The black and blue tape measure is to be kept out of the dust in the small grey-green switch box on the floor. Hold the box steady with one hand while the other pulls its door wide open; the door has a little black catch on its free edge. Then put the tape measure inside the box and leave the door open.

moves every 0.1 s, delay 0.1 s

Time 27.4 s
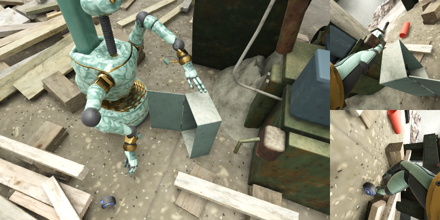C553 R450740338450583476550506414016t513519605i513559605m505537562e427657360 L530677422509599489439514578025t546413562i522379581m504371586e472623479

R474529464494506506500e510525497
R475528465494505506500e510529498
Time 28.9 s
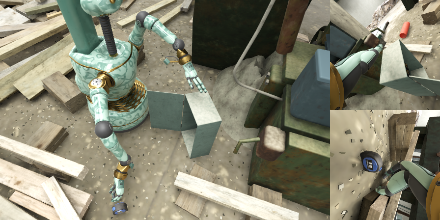C553 R432759315434571475536500407017t513519605i513560605m505537562e435676360 L530677422509599489439514578025t546413562i522379581m504371586e472623479

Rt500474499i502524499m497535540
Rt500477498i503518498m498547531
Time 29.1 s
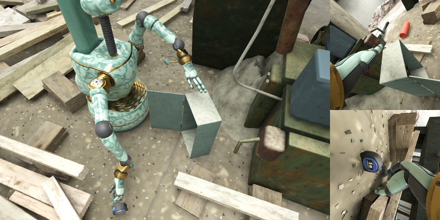C553 R432759315434571475536500407028t513512606i513569607m505537574e435676360 L530677422509599489439514578025t546413562i522379581m504371586e472623479

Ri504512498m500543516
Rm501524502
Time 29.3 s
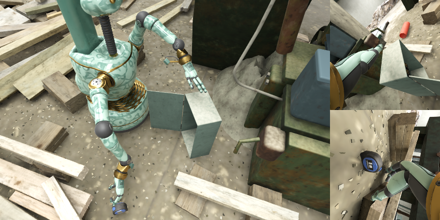C553 R432759314434571475536500407065t513496605i515584606m503563603e435676360 L530677422509599489439514578025t546413562i522379581m504371586e472623479

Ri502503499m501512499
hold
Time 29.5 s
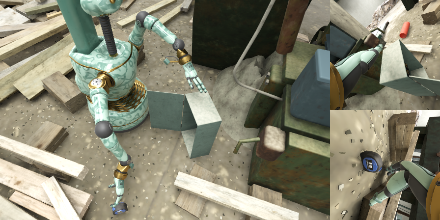C553 R432759314434571475536500407080t513490603i518588605m503586605e435676360 L530677422509599489439514578025t546413562i522379581m504371586e472623479

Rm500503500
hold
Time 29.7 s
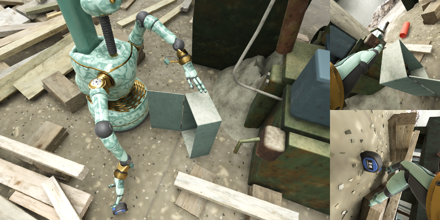C553 R432759314434571475536500407080t513490603i518588605m504589605e435676360 L530677422509599489439514578025t546413562i522379581m504371586e472623479

hold
R508499497498498499500t500508501i500496500m500495500
R518498493496496498500t500509501i500495500
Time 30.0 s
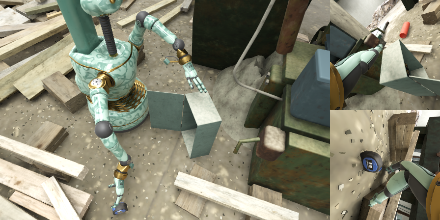C553 R432759314434571475536500407080t513490603i518588605m504590605e435676360 L530677422509599489439514578025t546413562i522379581m504371586e472623479

R525498491494495498500t500508501i500496500m500494500
R529498490493494498500i500500499m500494500
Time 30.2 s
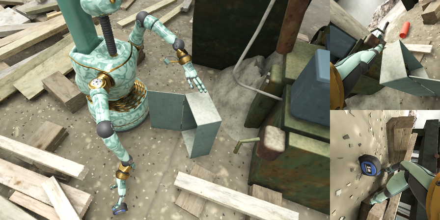C553 R436759313436571471539497408076t513495604i518583606m504587605e437677360 L530677422509599489439514578025t546413562i522379581m504371586e472623479

R525499491494495498500m500494500
R517499493495496498500i500503498m500496500
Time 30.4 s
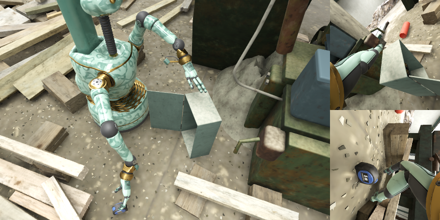C553 R443759310438570464543492410070t513498605i518579607m504584605e440679362 L530677422509599489439514578025t546413562i522379581m504371586e472623479

R509499497t500504500i500506498m500499500
Rt500513500i500499500m500497500
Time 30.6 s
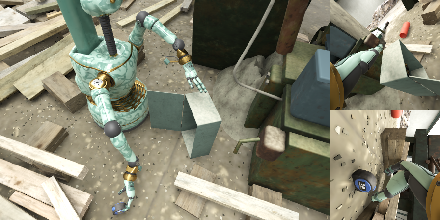C553 R447759308440570460545488412068t513499605i518579607m504580605e443681363 L530677422509599489439514578025t546413562i522379581m504371586e472623479

R500499500t500499500i500503498m500500501
Rt500496500i500503498
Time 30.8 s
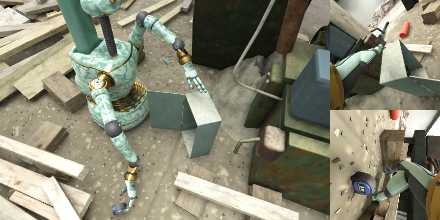C553 R448759308441570459546487412064t513503605i517580607m504580605e443681363 L530677422509599489439514578025t546413562i522379581m504371586e472623479

R499500500t500497500i500501498m500497500
R495508498t500503500i500498498
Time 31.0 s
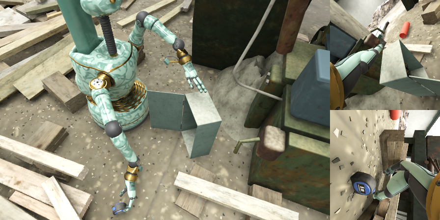C553 R448759308441570459546487412066t513501605i517578607m504580606e443681363 L530677422509599489439514578025t546413562i522379581m504371586e472623479

R492516495t500503499
R490520494t500503500i500496499m500496500
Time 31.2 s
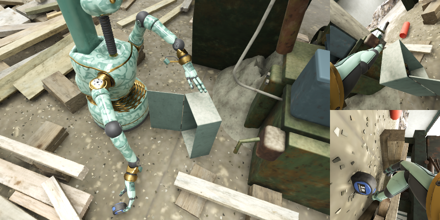C553 R447762307441570459546487412061t513503605i517576606m504576605e443685364 L530677422509599489439514578025t546413562i522379581m504371586e472623479

R490520494500501500500t500502500
R491519494t500506500i500497500
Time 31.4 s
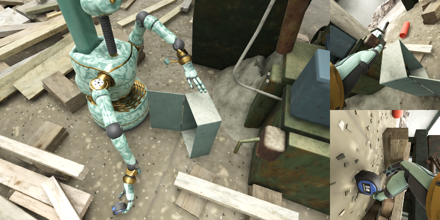C553 R444766306441570460545487412058t513504604i517575605m504575605e443691366 L530677422509599489439514578025t546413562i522379581m504371586e472623479

R492516495t501515499i500492500m500495499
R496508498t500503500i500498500m500498500
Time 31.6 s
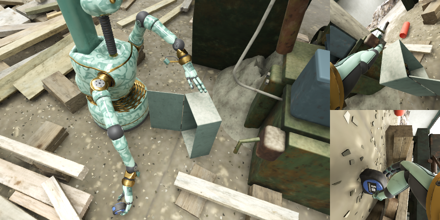C553 R443770305440570460545488411055t513506605i517573606m504573605e442694367 L530677422509599489439514578025t546413562i522379581m504371586e472623479

Rt500496500i500501500m499500500
Rm500502500
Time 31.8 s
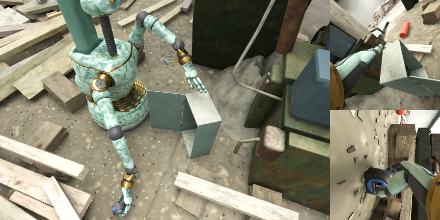C553 R442772304440570460545488411044t513514604i517569606m504571605e441697368 L530677422509599489439514578025t546413562i522379581m504371586e472623479

Rt500495500
hold
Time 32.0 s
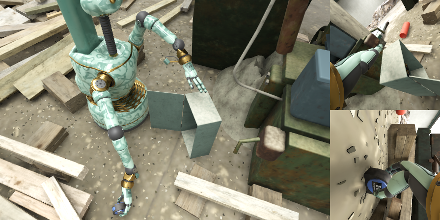C553 R442772304440570460545488411051t513508605i517572606m503572605e442697368 L530677422509599489439514578025t546413562i522379581m504371586e472623479

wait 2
R499498500
hold
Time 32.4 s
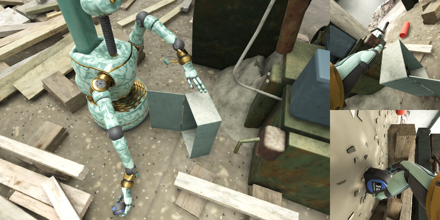C553 R442772304440570460545487411054t513506605i517572606m504573605e442697368 L530677422509599489439514578025t546413562i522379581m504371586e472623479

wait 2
Rt500505500i500496500m500495501
hold
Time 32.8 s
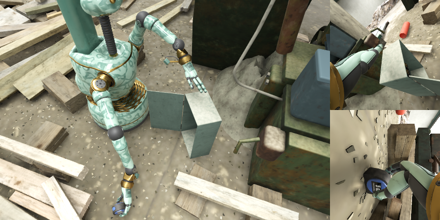C553 R442772304440570460545487411054t513506605i517572606m504573605e441697368 L530677422509599489439514578025t546413562i522379581m504371586e472623479

Rt500505500i500496500m500495500
Rt500504500i500496500m500495500
